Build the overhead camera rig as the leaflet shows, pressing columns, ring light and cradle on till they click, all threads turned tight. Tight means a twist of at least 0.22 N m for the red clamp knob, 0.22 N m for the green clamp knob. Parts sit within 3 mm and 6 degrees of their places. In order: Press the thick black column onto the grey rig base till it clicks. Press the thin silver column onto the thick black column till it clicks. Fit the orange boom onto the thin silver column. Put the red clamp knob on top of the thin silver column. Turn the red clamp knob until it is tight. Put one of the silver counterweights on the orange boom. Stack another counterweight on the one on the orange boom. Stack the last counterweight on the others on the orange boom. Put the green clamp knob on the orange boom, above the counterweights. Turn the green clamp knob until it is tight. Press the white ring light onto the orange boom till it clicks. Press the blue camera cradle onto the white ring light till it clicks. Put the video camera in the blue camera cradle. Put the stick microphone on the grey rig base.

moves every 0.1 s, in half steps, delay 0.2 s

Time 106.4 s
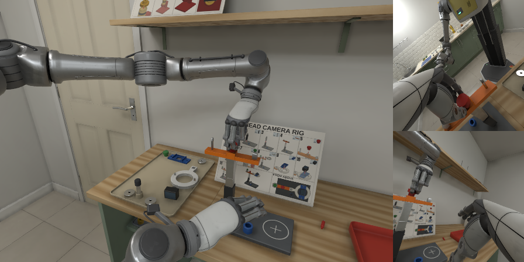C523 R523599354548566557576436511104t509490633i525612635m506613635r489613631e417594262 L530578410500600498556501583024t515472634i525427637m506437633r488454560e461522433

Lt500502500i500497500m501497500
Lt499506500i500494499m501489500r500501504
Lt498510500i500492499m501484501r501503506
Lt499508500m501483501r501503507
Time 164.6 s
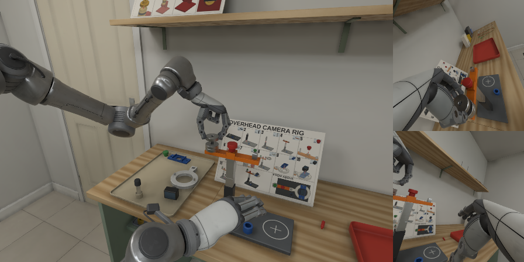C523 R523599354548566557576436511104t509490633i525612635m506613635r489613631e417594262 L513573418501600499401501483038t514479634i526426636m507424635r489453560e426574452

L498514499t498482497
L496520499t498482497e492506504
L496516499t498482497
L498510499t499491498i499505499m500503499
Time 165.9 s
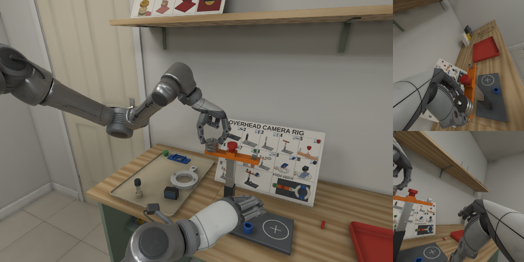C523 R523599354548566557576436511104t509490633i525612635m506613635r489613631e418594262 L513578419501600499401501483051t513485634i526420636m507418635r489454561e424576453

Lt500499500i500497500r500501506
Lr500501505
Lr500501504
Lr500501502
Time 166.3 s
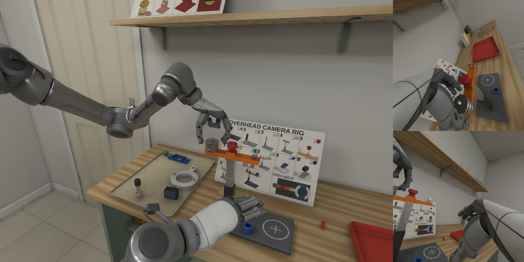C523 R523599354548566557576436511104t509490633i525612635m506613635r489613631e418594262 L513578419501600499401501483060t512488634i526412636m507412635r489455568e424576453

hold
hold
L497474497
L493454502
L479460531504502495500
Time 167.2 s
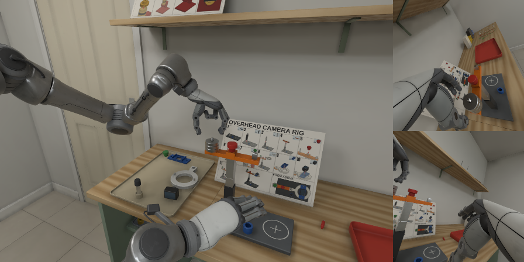C523 R523599354548566557576436511104t509490633i525612635m506613635r489613631e418594262 L507572430509600505401509486058t513486634i526412636m507412635r489457571e416575462

L447540585515506480500t500499500
L448542584515506482500t500497500i500502500m500502500
L447544585514506484500t500500501i500501500m500501500
L449544586513506486500t500500501
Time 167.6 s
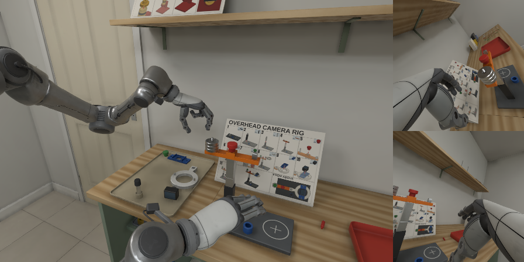C523 R523599354548566557576436511104t509490633i525612635m506613635r489613631e418594262 L497580449523596514403524492054t513484634i526414635m507414635r489457571e389579471

L449544586512506489500t500501500
L450546584509506493500t500500499i500501500m500501500
L452548585506506496500t500499499
L452546583504506499500t500495500i500502500m500502500
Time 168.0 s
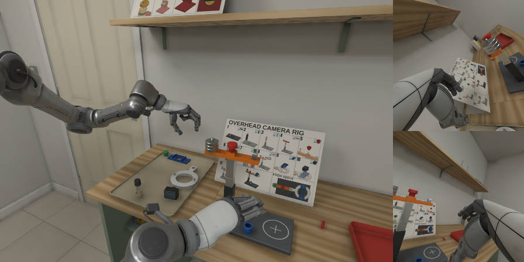C523 R523599354548566557576436511104t509490633i525612635m506613635r489613631e418594262 L486590468532592521406533500053t513484634i526415635m507415635r489457571e365580475

L452546585501506504500t500499500
L454546586499506508500t500497500i500502500m500502500
L455546586496506511500t500501500i500501500m501500500
L456546584493506514500
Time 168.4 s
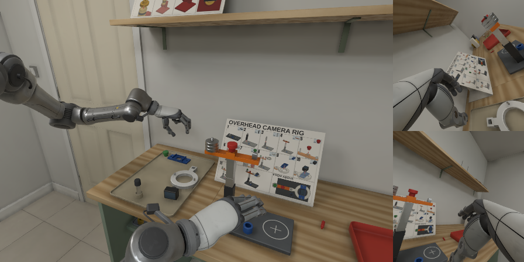C523 R523599354548566557576436511104t509490633i525612635m506613635r489613631e418594262 L478599485531593520405531504049t513481634i526416635m506416635r489457571e350572479

L456546584492506518500m500501500
L456548584491506520500m500501500
L457550582488506521500
L457548580488506521500
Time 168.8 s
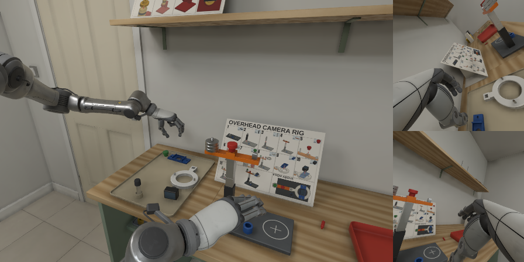C523 R523599354548566557576436511104t509490633i525612635m506613635r489613631e418594262 L468610503521597514402520508049t513482634i526417635m507417635r489457571e347554489

L461546577489504519500e546452520
L467542565490504518500
L472538552491504514500
L476536540494504511500
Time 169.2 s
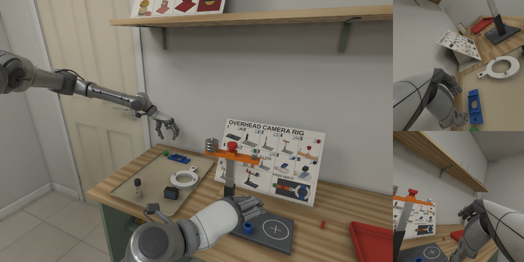C523 R523599354548566557576436511104t509490633i525612635m506613635r489613631e417594262 L459622520507600505401507510048t513482634i526417635m507417635r489457571e354543493

L481534530497504508500
L488530515
L494526504499500502500
L496516499
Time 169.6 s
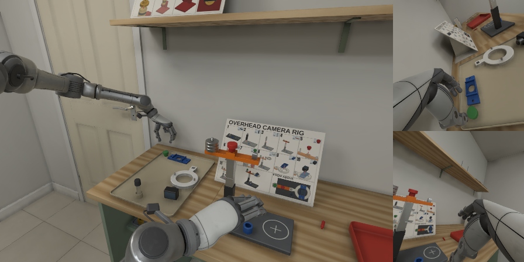C523 R523599354548566557576436511104t509490633i525612635m506613635r489613631e417594262 L454631529501600500401501513048t513482634i526417635m507417635r489457571e360549492

hold
L499498497
hold
hold
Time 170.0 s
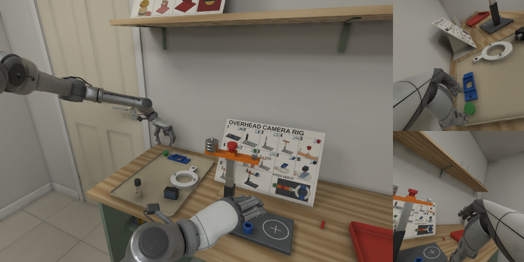C523 R523599354548566557576436511104t509490633i525612635m506613635r489613631e417594262 L454633529500600500401500513048t513482634i526417635m507417635r489457571e361550491

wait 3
L498496499
hold
L499496497
hold
hold
L499516497
L499536497500502500500
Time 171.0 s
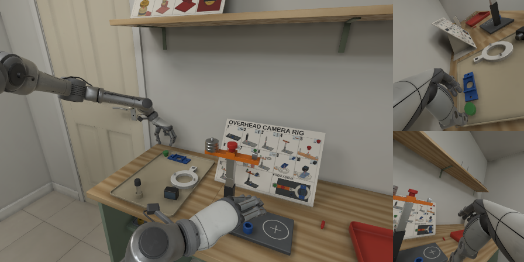C523 R523599354548566557576436511104t509490633i525612635m506613635r489613631e417594262 L455633529500600500401500513048t513482634i526417635m507417635r489457571e361550491

L499548497
L499550497
L497540497
L497526497
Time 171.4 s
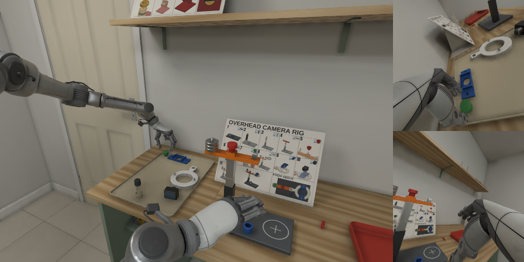C523 R523599354548566557576436511104t509490633i525612635m506613635r489613631e417594262 L455643529500600499401500514048t513482634i526417635m507417635r489457571e365558489

L497512497
hold
hold
Lt500498500i500502500m500502500
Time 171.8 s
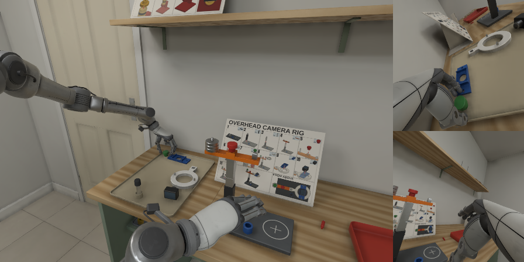C523 R523599354548566557576436511104t509490633i525612635m506613635r489613631e417594262 L455647529500600500401500514048t513482634i526417635m507417635r489457571e366561487

Lt501495500i500505500m500505500
Li500505500
Lt501496500i500505500m500505500
Lt501496500i500505500m500505500
Li500505500m500505500
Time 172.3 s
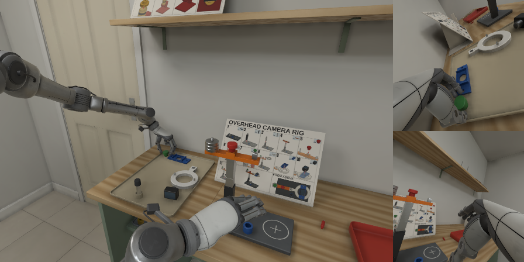C523 R523599354548566557576436511104t509490633i525612635m506613635r489613631e417594262 L455647529500600500401500514038t514477634i526423635m507423635r489457571e366560487

Lt501497500i500505500m500505500
Lt501497500i500505500m500505500
Lt501496500i500505500m500505500
Lt500501500i500505500m499500500
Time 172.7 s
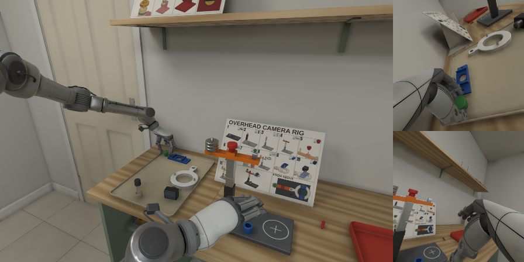C523 R523599354548566557576436511104t509490633i525612635m506613635r489613631e417594262 L455647529500600500401500514029t515474634i526429636m507429636r489457571e366560487

Lt500499500i500501500m500501500
Lt501493499i499502499m500503499r500500499
Lt501488498i499503499m500506498r500500497
Lt501490498m500504498
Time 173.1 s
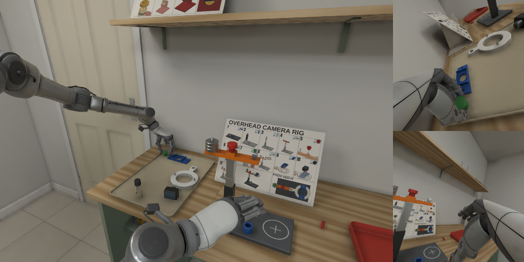C523 R523599354548566557576436511104t509490633i525612635m506613635r489613631e417594262 L455647529500600500401500514029t514475634i526430636m507429636r489457571e366560487

Lt501491498i500505499m500505498r500500497
Lt501491498r500500497
Lt501491498r500500497
Lt501491498m499506498r500500497
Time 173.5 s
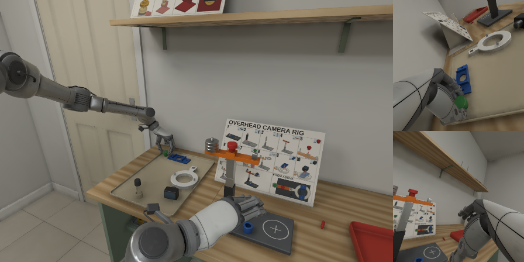C523 R523599354548566557576436511104t509490633i525612635m506613635r489613631e417594262 L455647529500600500401500514027t515473634i526431636m507430635r489457567e366560487

Lt501491498r500499497
L499494497t501490498r500499497
L499474497t501490498r500499497
L500448494503498499500t501489498i499505498r500499498
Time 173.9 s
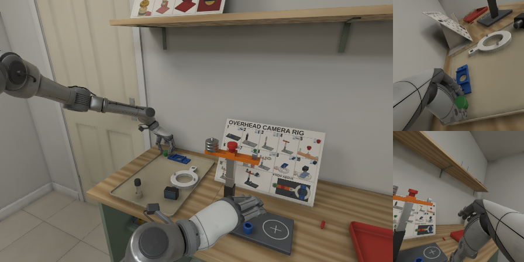C523 R523599354548566557576436511104t509490633i525612635m506613635r489613631e417594262 L455647529500600500401500514027t515473634i526431636m506430635r489456563e366560487

L508424475505492493500t501489498r500499498e458442524
L518412455506484487500t501489498r500499499e447430526
L523408438508482484500t501488498i499506499r500498499e447442518
L527412429507484481500t501488497m500506498e446488498
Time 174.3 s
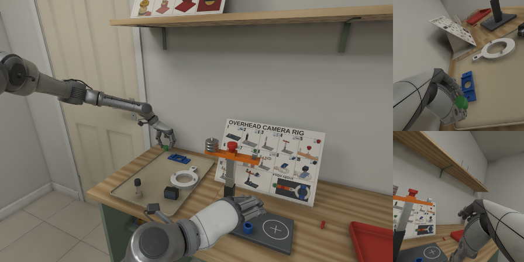C523 R523599354548566557576436511104t509490633i525612635m506613635r489613631e417594262 L457633525504600503400504508027t515473634i526431635m506430635r489455561e357549492

L531416424508484477500t501488497e446544477
L532418424508482475500t501488497
L534418425508480477500t501488497
L534420425505480479500t501488497
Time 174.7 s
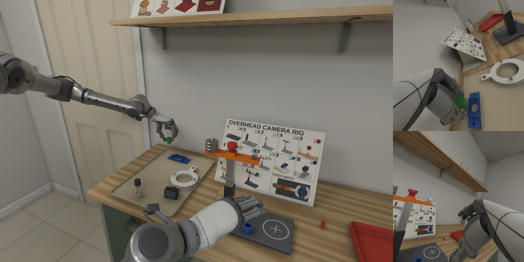C523 R523599354548566557576436511104t509490633i525612635m506613635r489613631e418594262 L465615509518598511402518496026t515473634i526431636m507430635r489453560e345554488

L535422423505480479500t501488497
L538426422503482480500t501488497
L539428423500482483500t501488497
L538430420498482489500t501488498
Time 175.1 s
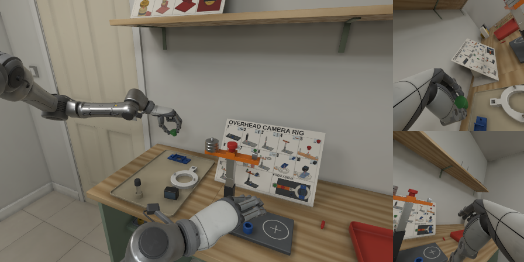C523 R523599354548566557576436511104t509490633i525612635m506613635r489613631e418594262 L474596491531593518408535482026t515473634i526431636m507430635r489453560e347572479

L540432416496482492500t501488498
L542434415495482496500t501488497
L545436414492482499500t501488497
L545438414490482503500t501488497
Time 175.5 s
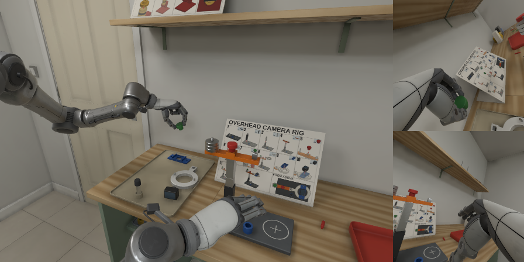C523 R523599354548566557576436511104t509490633i525612635m506613635r489613631e418594262 L483582474533592519413538468026t515473634i526431636m507430635r489453560e363582473

L545442412489482507500t501488497
L546446410486480510500t501488497
L548448411485480514500t501488497
L548452409484482516500t501488497
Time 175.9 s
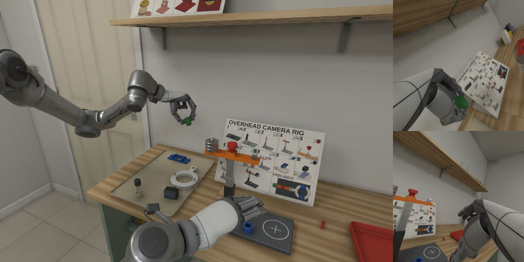C523 R523599354548566557576436511104t509490633i525612635m506613635r489613631e418594262 L494571455526595515418530452026t515473634i526431636m507430635r489453560e391583468

L548458411485482518500t501488497
L546462410485484518500t500488497e622432470
L545470412487484519500t500488498e593368536
L539480425488484517500t500488498e574340555
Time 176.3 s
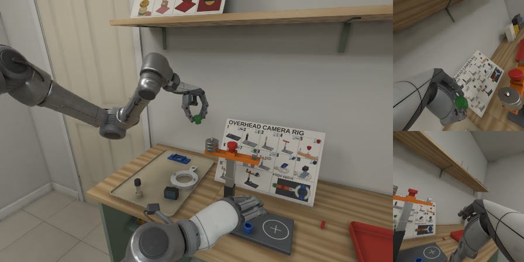C523 R523599354548566557576436511104t509490633i525612635m506613635r489613631e418594262 L503563438514599507421516440026t515473634i526431636m507430635r489453560e421574458

L531490441488484515500t500488498e560370527
L527498446490486511500t500488497e551412499
L522508455493490508500t500488497e538448488
L514520465494494504500t500488497e523472489
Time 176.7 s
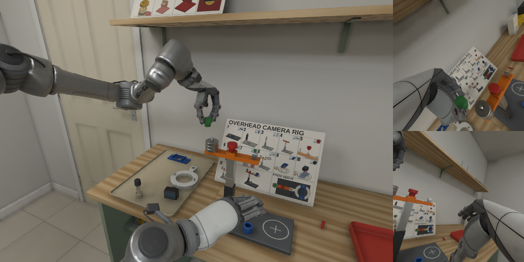C523 R523599354548566557576436511104t509490633i525612635m506613635r489613631e417594262 L511561423502600502428503431026t515473634i526431636m507430635r489453560e435547464

L507524481t500488497e506484500
L499522496t500488497e501490503
L496514501500500500500t500488497i498507498e498492506
L496506499t500488498e501488504
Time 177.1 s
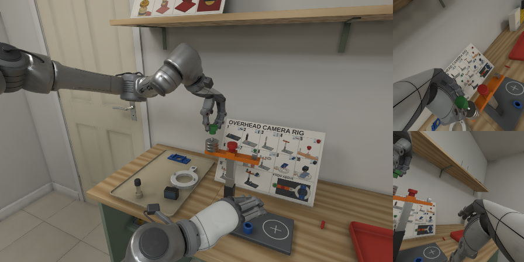C523 R523599354548566557576436511104t509490633i525612635m506613635r489613631e417594262 L513566419500600500430500429026t515473634i526431636m507430635r489453560e437543463

Lt500488498e501490503
Lt500488497i499507498
Lt500487497m500505499
Lt500487497
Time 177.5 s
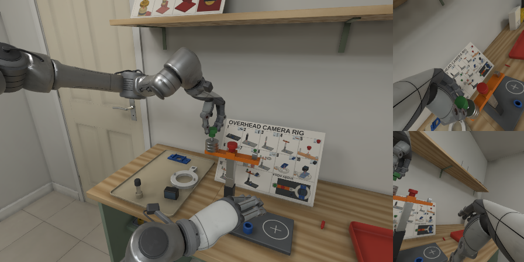C523 R523599354548566557576436511104t509490633i525612635m506613635r489613631e417594262 L513567419500600500430500429026t515473634i525431636m507430635r489453560e437541464

Lt500488497
Lt500488497
Lt500488497
L499502497t500488497e502494501
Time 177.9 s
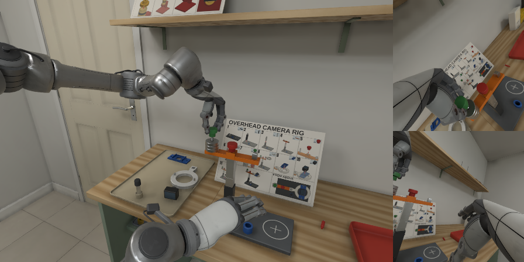C523 R523599354548566557576436511104t509490633i525612635m506613635r489613631e417594262 L513567419500600500430500429026t515473634i525431636m507430636r489453560e437541464

L499508497498500499500t500488497e501488504
L498508499t500488497e501488504
L496508499t500488497e501488503
L496508499t500488497e501488503
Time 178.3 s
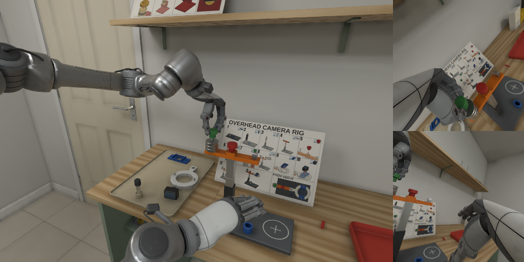C523 R523599354548566557576436511104t509490633i525612635m506613635r489613631e418594262 L513569419500600499430499429026t515473634i525431636m507430636r489453560e436539466

L497506497t500488497e504486499
Lt500488498e504486499
Lt500487497i499506498m500505498
Lt500488497
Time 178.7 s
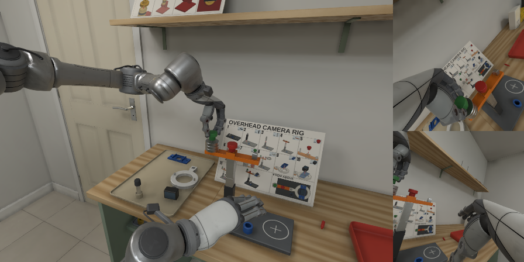C523 R523599354548566557576436511104t509490633i525612635m506613635r489613631e417594262 L513570419500600499430500428026t515473634i525431636m507430636r489453560e436536467

Lt500488497
Lt500488497
Lt500488497
Lt499488497
Lt499488497
L497500497t499488497
Lt499488497
Lt499488497
Lt499488497
Lt499488497
L497500497500502500500t499488497
L497500497500536500500t499488497e479486524
L497500497500580500500t499488497
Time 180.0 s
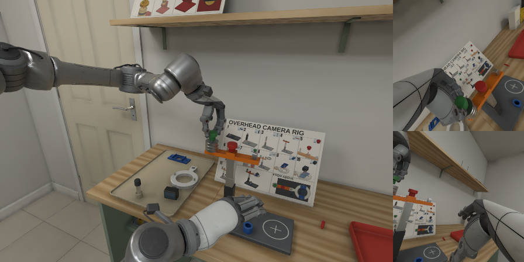C523 R523599354548566557576436511104t509490633i525612635m506613635r489613631e417594262 L513571419500600499430500429026t515473634i525431635m507430635r489453560e436536467

L496500499500606500500t499488497
L496500499498614499500t499488497
L496500499498614499500t499488497e444456546
L496500499499612497500t499488497
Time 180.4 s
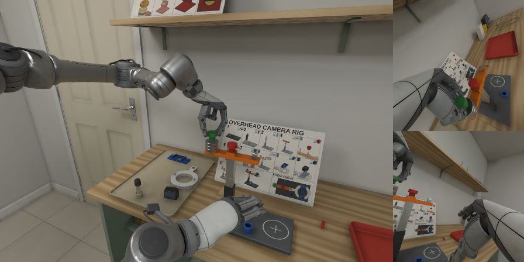C523 R523599354548566557576436511104t509490633i525612635m506613635r489613631e417594262 L513571419499600500402499480026t515473634i525431635m507430635r489453560e424529479

L496500499499610497500t499488497
L497500501498604499500t498488498
L499500502498604499500t498488498
L500498500498606499500t498489497
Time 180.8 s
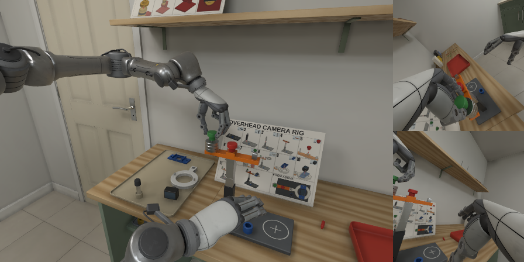C523 R523599354548566557576436511104t509490633i525612635m506613635r489613631e418594262 L513571419500600501418499558026t515473634i525431635m507430635r489453560e420521482

L498498499498608499500t498489497
L498500499498612499500t498489497m500506498
L498498499500612500500t498489498
L499498497502614501500t498489498i499508498
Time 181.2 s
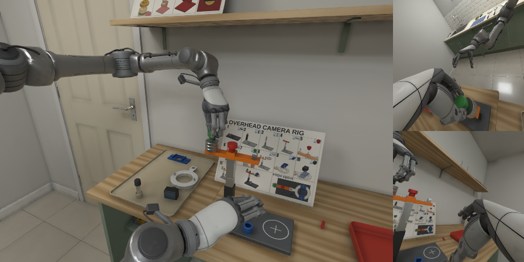C523 R523599354548566557576436511104t509490633i525612635m506613635r489613631e418594262 L513571419501600499483501598026t515472634i526430635m507430636r489453560e432524473

L499498497502590501500t499495499i500504499m500503499
L499498497502548501500t500500499i500501500m500501500
L498498499502496501500i500499500m500499500
L497498501502444501500t500501500e471500536
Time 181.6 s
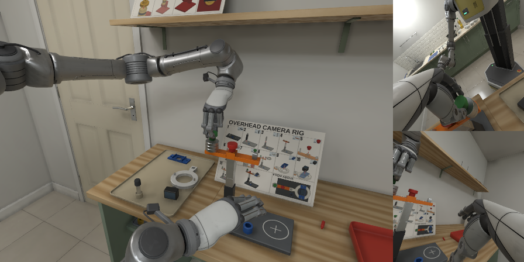C523 R523599354548566557576436511104t509490633i525612635m506613635r489613631e418594262 L513571419501600498552501585027t515473634i526430636m507430636r489453560e445526459

L497498501502412501500i499499500m500499500
L496496501500402500500t500501501i499499500m500498500
L496496499498400499500t499504500i499495500m500495500e431486565
L498496499498400499500t499504500i500492499m500491499r500502505
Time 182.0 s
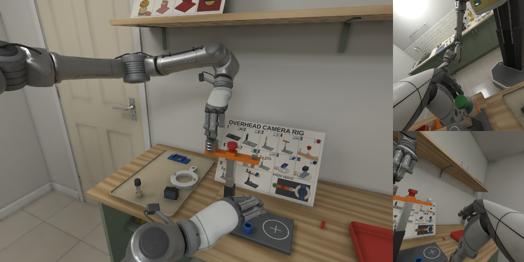C523 R523599354548566557576436511104t509490633i525612635m506613635r489613631e417594262 L513571419500600500510500600030t515474634i526427636m507428636r489453560e434525471

L499496497498400499500m500494499
L497498497499402497500i500497500r500501506
L495498496501402498500r500501506
L495498496501402498500i500501500m500501500r500501505
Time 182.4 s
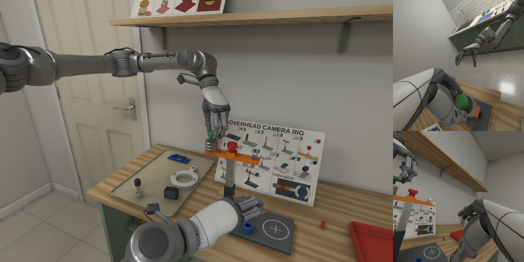C523 R523599354548566557576436511104t509490633i525612635m506613635r489613631e418594262 L513571419499600500440499580042t514478634i526420635m507420635r489455565e421520481

L497498497499400497500i500501500r500502504
L497498497499400497500t500499500r500501502
L499498496501402498500t500497500i500503500m500502500
L499498496502400501500t501496500i500505500m500504500
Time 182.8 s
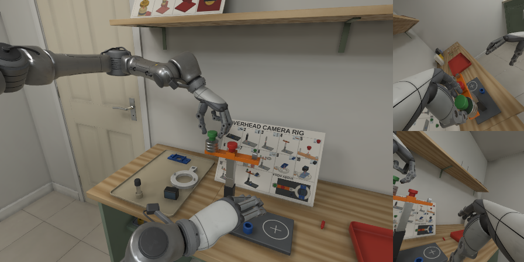C523 R523599354548566557576436511104t509490633i525612635m506613635r489613631e418594262 L513571419499600499402500520041t514478634i525421635m507421635r489456571e420524482

L499498497502400501500t501496500i500505500m500504500
L499496497502400501500t501497500i500505500m500504500
L497496497504422499500t500497500i500505500m500504500
L497496497504462499500t500501500i500505500m500504500
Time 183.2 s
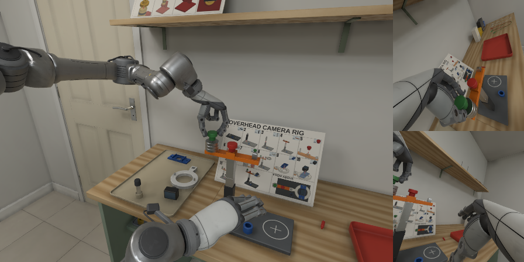C523 R523599354548566557576436511104t509490633i525612635m506613635r489613631e418594262 L513571419500600498414499449033t514474634i525426635m507425635r489457571e432531472

Lt500502500i500505500m500504500
L496496499502498501500t500499500i500501500m499500500
Lt501493499i500502499m500501499r500500499
Lt501489498i499504498m500503498r500500497
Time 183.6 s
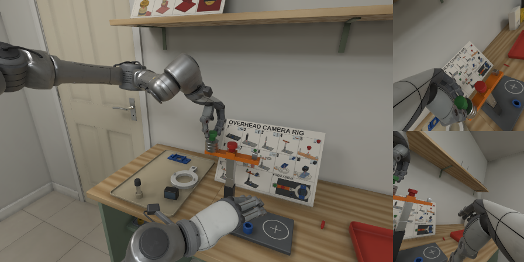C523 R523599354548566557576436511104t509490633i525612635m506613635r489613631e418594262 L513571419501600499430500428030t514475634i526430636m507429635r489457571e436533468

L497498497500526500500t500495499i499502499m500501499e486488516
L498498499500570500500t500495499i499503499m500502499r500500497
L496496501500600500500t500494499i500504499m500502500r500500497
L496496501499610497500t500493499r500500497
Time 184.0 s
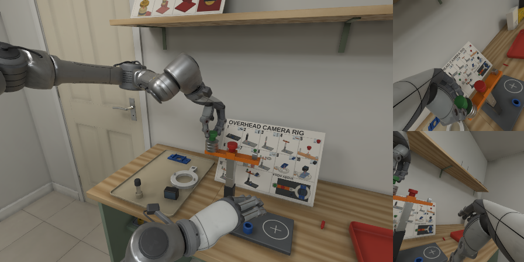C523 R523599354548566557576436511104t509490633i525612635m506613635r489613631e417594262 L513571419500600499416499446028t515473634i525430635m506428634r489457568e432530472

L498498499499612497500t500492498i500505499m500503499r500500497e444462544
L498498499498612499500t500491498m500504499r500499497
L498496499498610499500t500491498i499506499r500499497
L500496500496606499500t500491499m500504499r500499497
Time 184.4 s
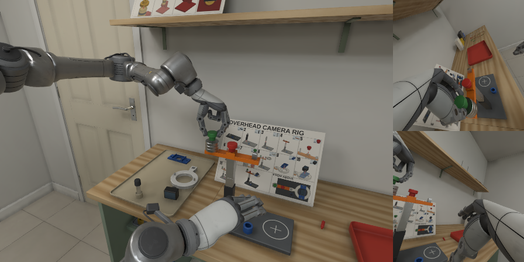C523 R523599354548566557576436511104t509490633i525612635m506613635r489613631e417594262 L513571419499600501403499526027t515472634i526430635m507429635r489456564e420522482

L499498502498602499500t500491498r500499498
L500496500498604499500t500491498
L500496500498608499500t500491498r500499499
L499496497498612499500t500492498r499498499
